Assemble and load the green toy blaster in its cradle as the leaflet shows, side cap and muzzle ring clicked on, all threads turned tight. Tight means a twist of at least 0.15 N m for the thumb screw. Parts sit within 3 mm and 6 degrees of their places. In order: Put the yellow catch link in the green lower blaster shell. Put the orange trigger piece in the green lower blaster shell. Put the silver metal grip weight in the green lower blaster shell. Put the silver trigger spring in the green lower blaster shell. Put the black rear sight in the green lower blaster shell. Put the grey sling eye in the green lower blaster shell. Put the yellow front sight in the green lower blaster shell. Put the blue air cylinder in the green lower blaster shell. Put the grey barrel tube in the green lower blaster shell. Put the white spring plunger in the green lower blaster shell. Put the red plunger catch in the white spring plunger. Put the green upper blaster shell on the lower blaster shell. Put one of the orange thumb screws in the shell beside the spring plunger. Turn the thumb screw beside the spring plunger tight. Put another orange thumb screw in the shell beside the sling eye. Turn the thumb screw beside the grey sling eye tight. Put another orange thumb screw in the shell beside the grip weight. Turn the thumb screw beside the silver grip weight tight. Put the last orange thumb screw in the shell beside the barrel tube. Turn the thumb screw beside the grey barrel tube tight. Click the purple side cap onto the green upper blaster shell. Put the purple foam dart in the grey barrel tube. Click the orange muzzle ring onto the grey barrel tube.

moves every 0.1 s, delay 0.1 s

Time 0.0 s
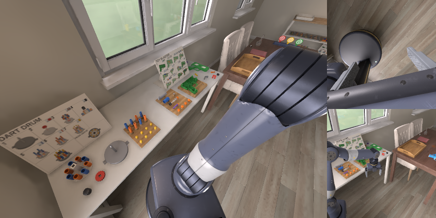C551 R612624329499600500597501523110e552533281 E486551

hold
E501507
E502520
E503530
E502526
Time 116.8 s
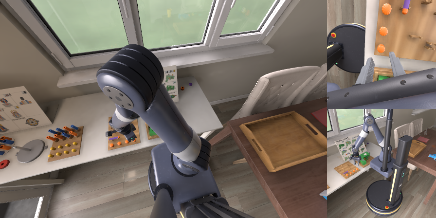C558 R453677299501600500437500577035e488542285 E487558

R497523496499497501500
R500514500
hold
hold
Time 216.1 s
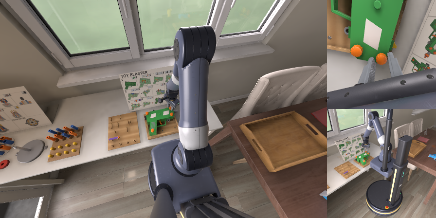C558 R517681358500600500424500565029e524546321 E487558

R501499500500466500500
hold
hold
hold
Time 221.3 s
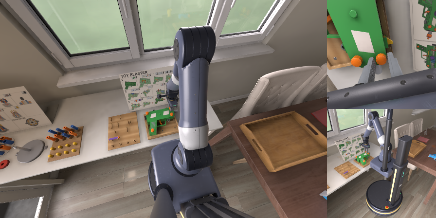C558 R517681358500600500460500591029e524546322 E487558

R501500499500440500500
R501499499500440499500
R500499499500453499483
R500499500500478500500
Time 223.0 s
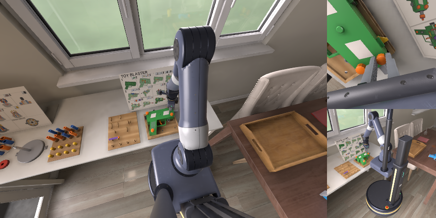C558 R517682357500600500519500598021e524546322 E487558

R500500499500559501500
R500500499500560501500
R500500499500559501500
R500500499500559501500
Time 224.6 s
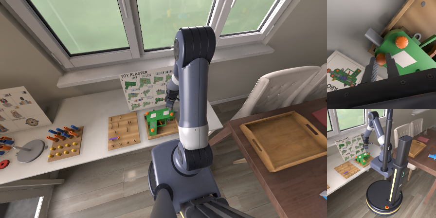C558 R517682357499600500464500407021e524546322 E487558

hold
R500499499500500500510
R500499499500500500508
hold
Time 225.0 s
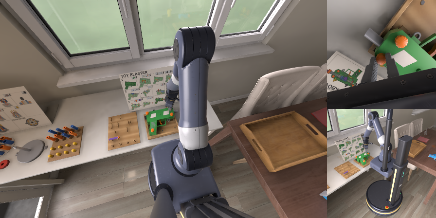C558 R517682357500600500463500407025e524546322 E487558

hold
R501500500
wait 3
R500491499
R502483500500498500519
R511481507501486500500
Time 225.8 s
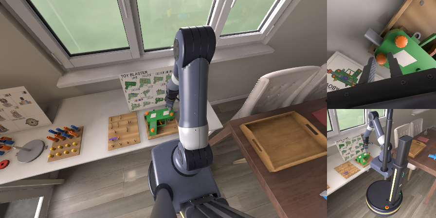C558 R517680357500600500463500407029e524545321 E487558

R523484515502474499500
R536491525502471498500
R546497532503472497500
R550500535503474497500
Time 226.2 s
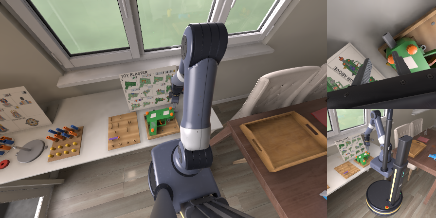C558 R526674364501600502493502400048e530543318 E487558

R550499535504474496500
R546499539504473496500
R541499545504473495500
R531499551503474495500
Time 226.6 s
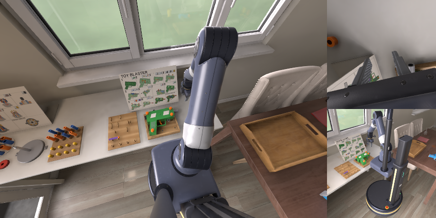C558 R547674380503600508532507406048e540548324 E487558

R522499556503474495500
R516499556503475494500
R515500557503475494500
R514503555503475494500
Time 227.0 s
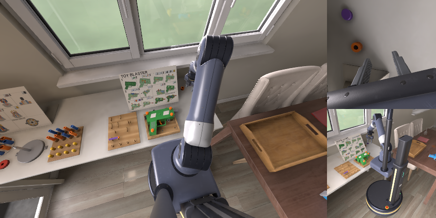C558 R558674403505599514566507425048e545558334 E487558

R513507551503476494500
R510514539502482496500
R509522529501488497500
R508528522500491498500
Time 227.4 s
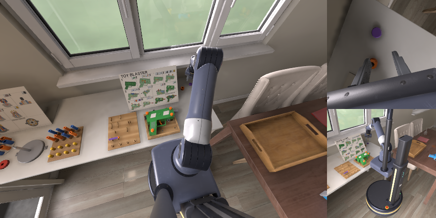C558 R563678425507598519588503452048e547573344 E487558

R507530518500492498500
R504526512500494499500
R502521506500496499500
R501512502
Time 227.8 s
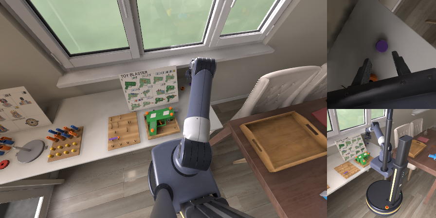C558 R566690433507598519593501463048e549588351 E487558

hold
hold
hold
hold
hold
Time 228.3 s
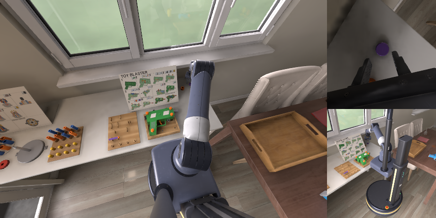C558 R566693434507598519593500464048e550590352 E487558

R505505505
R509510509
R508514508
R504513505
R502508502
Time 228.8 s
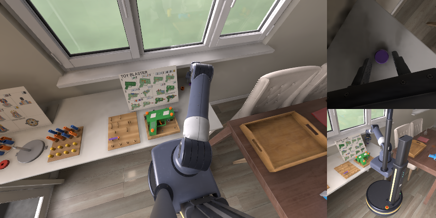C558 R569697437507598519593500464048e551597353 E487558

hold
R500500499
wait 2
R500499498
R499498497500500500474
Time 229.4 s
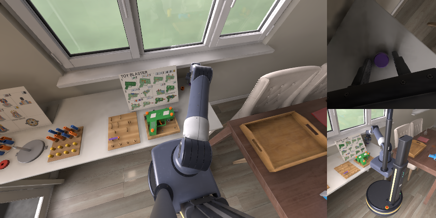C558 R569700438507598519593500464048e551600354 E487558

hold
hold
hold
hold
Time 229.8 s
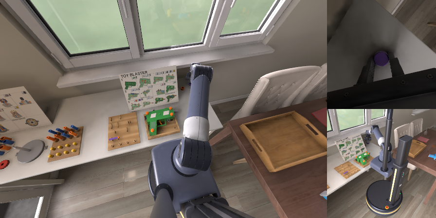C558 R569699437507598519593500464032e551599354 E487558

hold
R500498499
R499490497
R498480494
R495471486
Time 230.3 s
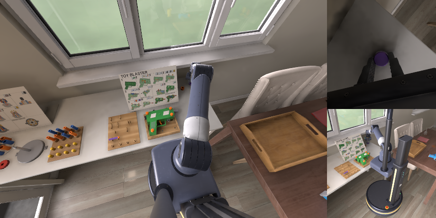C558 R569697436507598519593500464031e551597353 E487558

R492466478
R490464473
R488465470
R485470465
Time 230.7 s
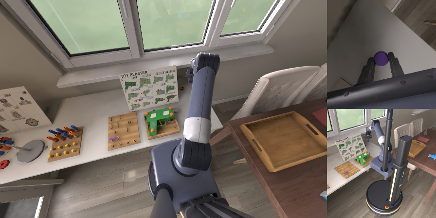C558 R565681425507598520593500464031e548574345 E487558

R483476459
R479485451
R475492444
R472497441
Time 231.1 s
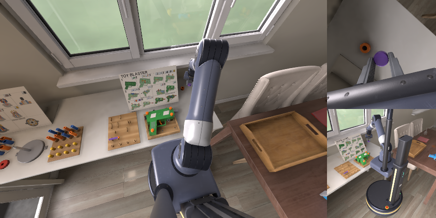C558 R557674408507598520593500464031e545561336 E487558

R472499440
R471499440
R469499443
R463500449
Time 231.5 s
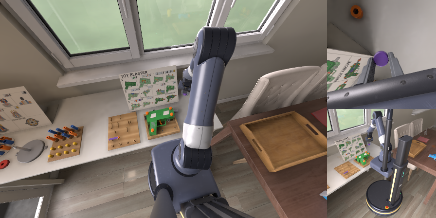C558 R545673383508598520593500464031e538547324 E487558

R456500453
R451499459500500501500
R447499463
R444499465
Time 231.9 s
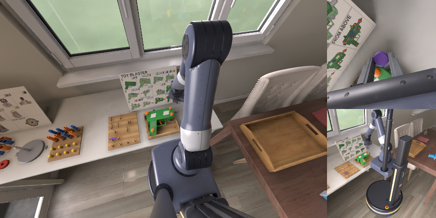C558 R525673363508598520593500464031e528540314 E487558

R444499466
R448500468499500501500
R455501472
R471507482
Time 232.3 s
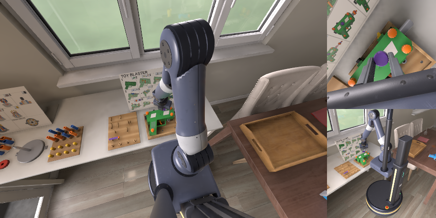C558 R502672349508598520593500464031e516538306 E487558

R486512492
R495510498
hold
hold
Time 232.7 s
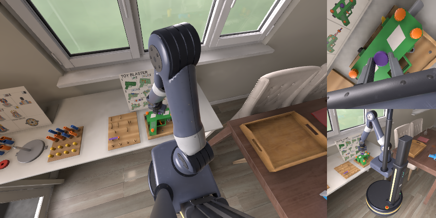C558 R496676345507598519593500464031e509540306 E487558

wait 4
R501500501
hold
hold
hold
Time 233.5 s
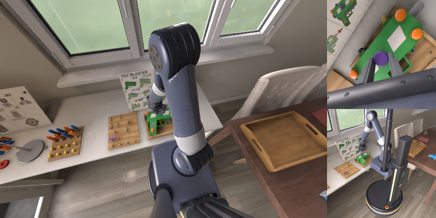C558 R496676346507598519593500464031e509540307 E487558

R501506499501498500500
R501513498502497499500
R501514498
R501509499
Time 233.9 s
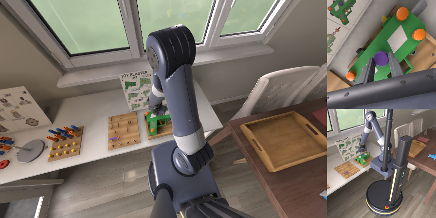C558 R496680345508598521594500467031e508542309 E487558

R501504499
hold
hold
hold
R501502500
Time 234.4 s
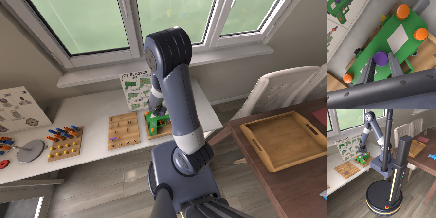C558 R497681345508597521594500467031e506543311 E487558

R501504500
R501504500
R500505500
hold
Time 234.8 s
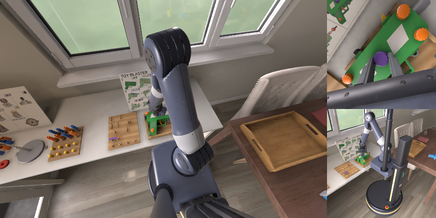C558 R497682345508597521594500467031e506544312 E487558

hold
R500502500
R501500500
R501497500
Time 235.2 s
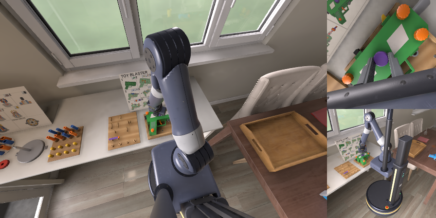C558 R497682345508597521594500467031e506544312 E487558

R501494500
hold
R500497499
hold
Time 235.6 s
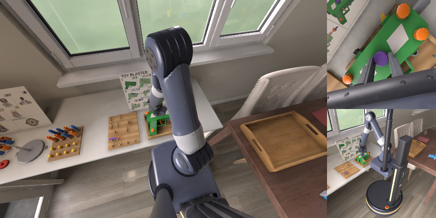C558 R497681345508597521594500467031e507543311 E487558

hold
R501500500
R501502500
hold
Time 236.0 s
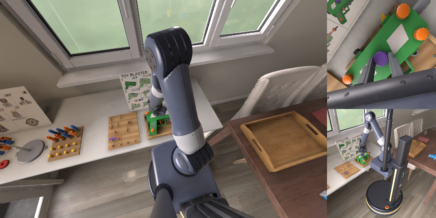C558 R497682345508598521594500467031e506543311 E487558

hold
hold
R500499499500500500510
R500499499500500500509
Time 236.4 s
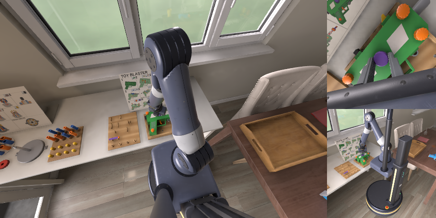C558 R497682345508598521594500467032e506544312 E487558

hold
hold
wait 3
R501491500
R499483499500501501484
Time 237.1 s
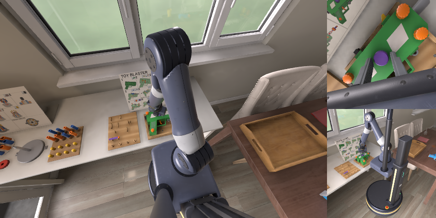C558 R496682345508598521594500467040e506544311 E487558

R488481491500510503500
R474485483499518504500
R459491476498520505500
R452498472496518505500
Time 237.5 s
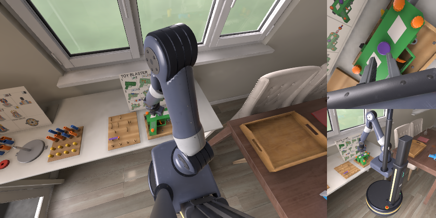C558 R491675342507598519589503454024e507539304 E487558

R448500469496518505500
R448500469496517505500
R447500468496517505500
R448500469495518505500
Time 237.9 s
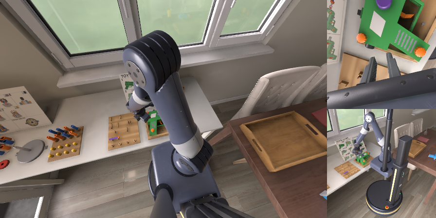C558 R469674329505599513573505432024e497541297 E487558

R449500469495518504500
R448500469495517504500
R447500468495517504500
R450501470495518503500
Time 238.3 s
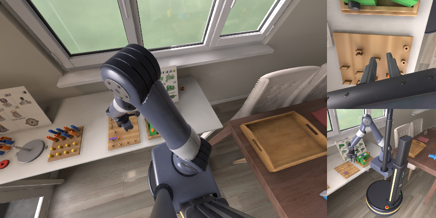C558 R446674316502600506552504415024e486544291 E487558

R462513478496517502500
R475525486497516502500
R488527494499511502500
R497522499500505501500
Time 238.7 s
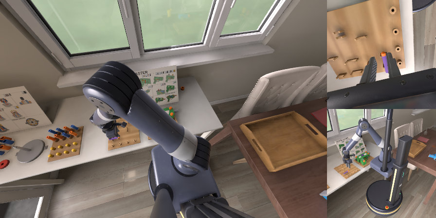C558 R429681305500600500526500403024e474554289 E487558

R501513500
hold
hold
hold
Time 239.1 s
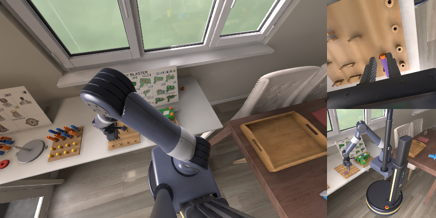C558 R428686305500600500524500403024e472556290 E487558

R502506499
R503512499
R502514499
R501512500
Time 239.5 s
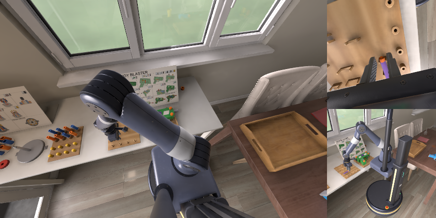C558 R429690305500600500524500403024e470557290 E487558

R501507500
hold
hold
R501500500500500500483
hold
